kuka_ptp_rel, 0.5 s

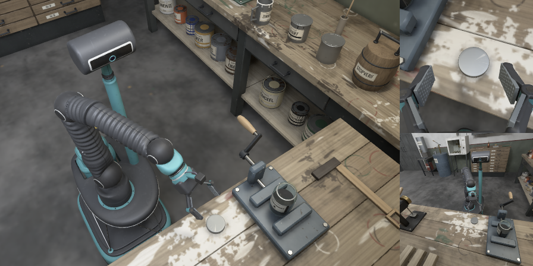R joints -23 -11 102 -2 40 3, 541 199 78, 70 27 -66, 36 -93 0, 86. Torso joints 146. Camera 877 -62 990, -51 35 -79, 56 83 0

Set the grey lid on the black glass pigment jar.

PTP_REL {A1 2.33, A2 0.50, A3 1.37, A4 3.71, A5 -1.95, A6 -5.35}
